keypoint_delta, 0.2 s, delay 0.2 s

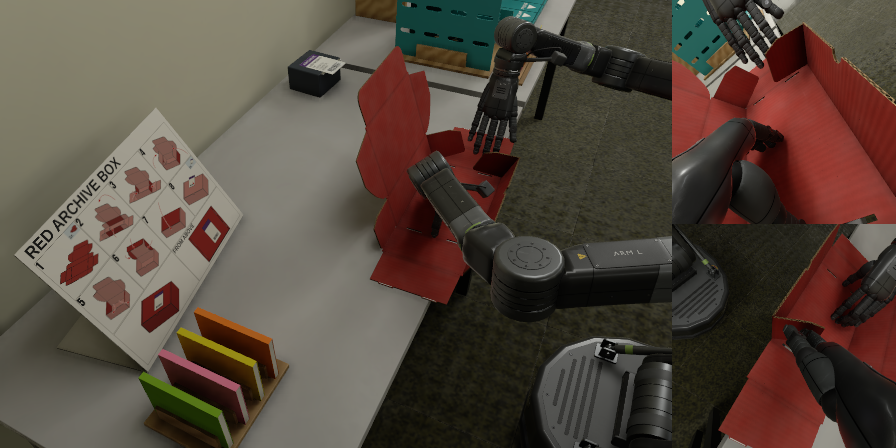R 374 784 1141, 16 93 33, -41 37 -83, 28, tips 56 104 74, 27 144 96, 5 150 106, -18 145 97, -40 121 88. L 203 852 913, 1 100 3, -32 3 -95, 96, tips 15 12 122, 21 -105 124, 4 -106 125, -12 -107 122, -28 -105 102. Base. Camera 1647, -2 69 72, 100 3 0

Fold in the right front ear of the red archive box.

R514492536496508486495502484t500500500i500500501m500503496r499501500l499502497 L499496499503500502499502493t497495501i500499500m499505502r500500500l500500500 B500500500
